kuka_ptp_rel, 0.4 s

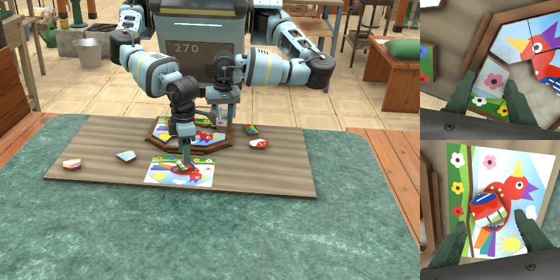R joints 113 -3 -97 49 91 -81 -58, 608 13 66, 0 0 -100, 94 33 0, 66. L joints 98 35 -82 124 75 -96 101, 384 110 72, -1 -1 -100, 25 -97 0, 42. Torso joints 392. Base. Camera 1633 176 716, -86 -7 -50, -10 100 2

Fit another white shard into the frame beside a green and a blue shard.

R: PTP_REL {A1 -0.99, A2 -0.04, A3 -0.19, A4 -0.31, A5 -0.58, A6 0.74, A7 -0.67}
L: PTP_REL {A1 -0.82, A2 -0.16, A3 -0.57, A4 -0.54, A5 -1.18, A6 0.59, A7 -0.33}
L: GRIP(32.1)
